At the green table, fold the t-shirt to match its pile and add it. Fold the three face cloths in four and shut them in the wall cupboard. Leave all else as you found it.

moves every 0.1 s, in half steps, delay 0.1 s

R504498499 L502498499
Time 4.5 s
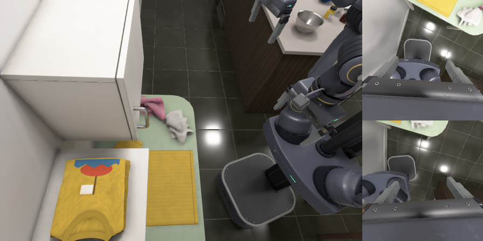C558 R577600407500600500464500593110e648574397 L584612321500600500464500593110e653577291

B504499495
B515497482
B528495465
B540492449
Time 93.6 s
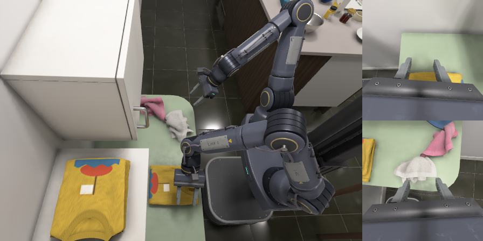C558 R531688397451587490479500598059e618599438 L522704284496569428400500505050e575605312

R503498497 L501500496
hold
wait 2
B501499500
B506492500
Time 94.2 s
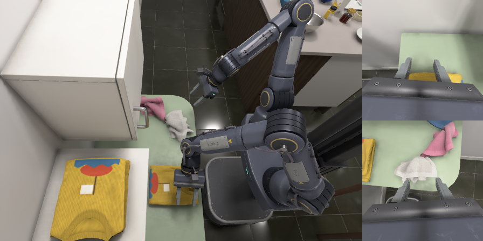C558 R531688397451587490479500598059e618599438 L522704283496569428400500505050e575605312

B515480500
B525468500
B531460500
B533459500
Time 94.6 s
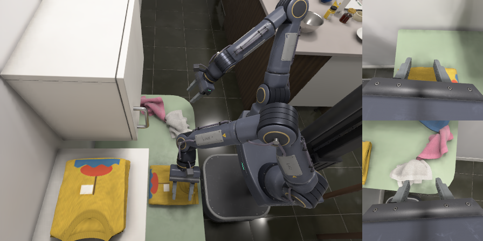C558 R523688406451587490479500598059e608599450 L514704293496569428400499505050e564605324

B529463500
B522471500
B512484500
hold
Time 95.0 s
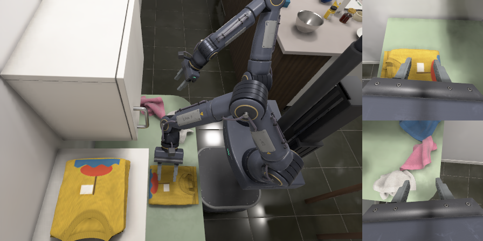C558 R510688422451587489479500598059e598599462 L501704308496569428400500505050e554605336

hold
hold
hold
hold
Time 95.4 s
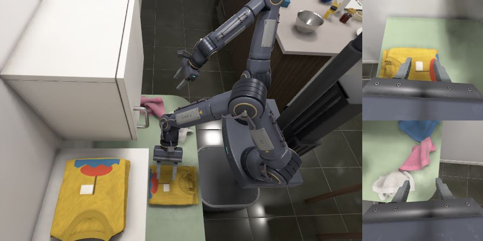C558 R510688421451587490479500598059e598599462 L501704307496569428400500505050e554605336

hold
hold
L495508497501498498500
L483520495501498496504
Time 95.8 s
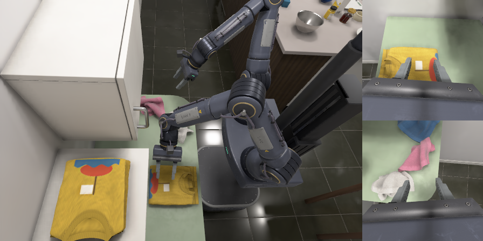C558 R510688421451587490479500598059e598599462 L501704308496569428400500505050e553606337

L472534495500496494500
L467542493500496492506
L463546492501494490500
L465544493502494492500
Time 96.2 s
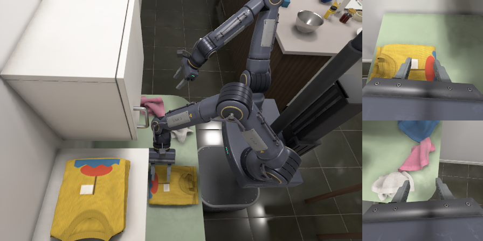C558 R510688421451587490479500598059e598599462 L494712307503569428400506502057e544616337

L476542496501498496500
L488538497
L496536499
L501534498
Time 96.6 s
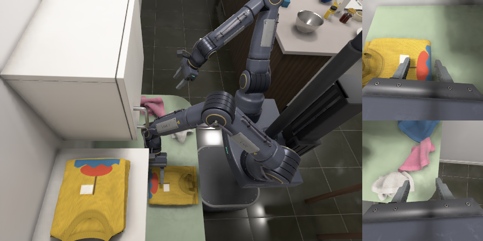C558 R510688421451587490479500598059e598599462 L489721306506569428400509500056e538624338

L501530498
L501522498
L501518498
L502514499
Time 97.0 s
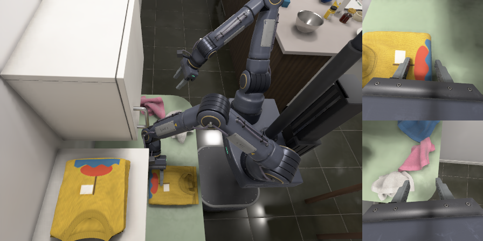C558 R510688421451587490479500598059e598599462 L489727306506569428400509500056e536628339

L502510499
L502506499
hold
hold
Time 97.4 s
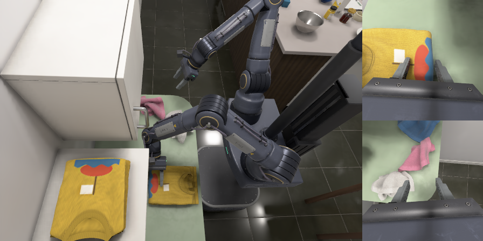C558 R510688421451587490479500598059e598599462 L489729306506569428400509500056e536629340

L502502499500500500494
hold
hold
hold
hold
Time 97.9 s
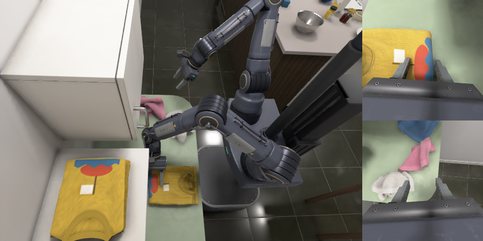C558 R510688421451587490479500598059e598599462 L489729306506569428400509500052e535629340

hold
L501502498502500501493
L502502499
L506502500501500502494
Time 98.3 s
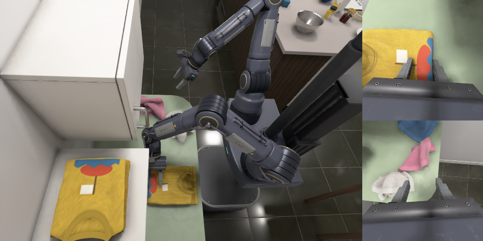C558 R510688421451587490479500598059e598599462 L489729306506569428400510500044e535629340

L509502498
L509502498502500501493
L511502499
L509502498501500502493
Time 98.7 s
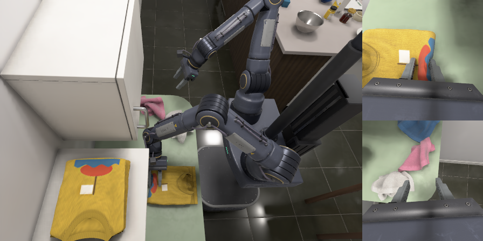C558 R510688421451587490479500598059e598599462 L491729306506569428400509500032e536628340

L511502499
L508502500500500500494
L511502499
L511502499502500501493
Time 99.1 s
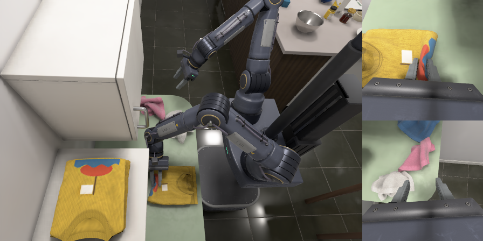C558 R510688421451587490479500598059e598599462 L492729306506569428400509500020e537627340

L511502499
L509504498502500501493
L509502498500500500493
L511502499500500500495
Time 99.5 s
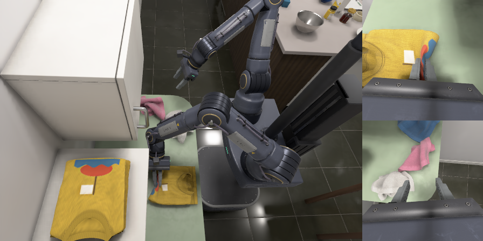C558 R510688421451587490479500598059e598599462 L493729306506569428400509500009e537626341

L513504499
L513504499
L511502499
hold
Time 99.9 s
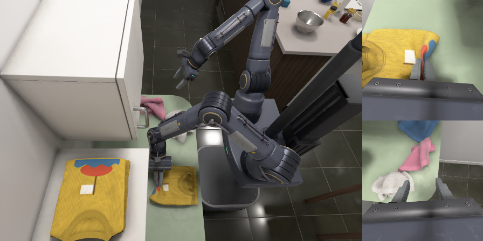C558 R510688421451587490479500598059e598599462 L495729306506569427400509500008e538626341

L505504497
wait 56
L505502497
L509492498501500502500
L511478499
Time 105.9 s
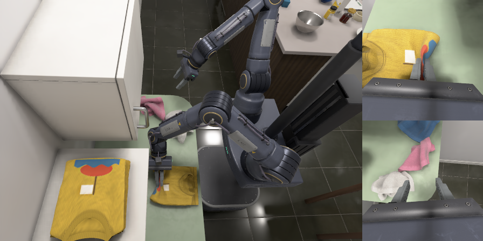C558 R510688421451587490479500598059e598599462 L496729306506569428400509500007e539625341

L513460499501500504500e518466488
L515448500500500506500
L519446499500500506500
L523446500501502504500
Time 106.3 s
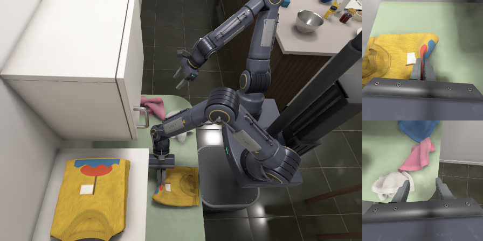C558 R510688421451587490479500598059e598599462 L498720306503569428400505500007e544616339

L525448498501504504500
L525450498499506504500
L527448499499504504500
L527450499499504504500
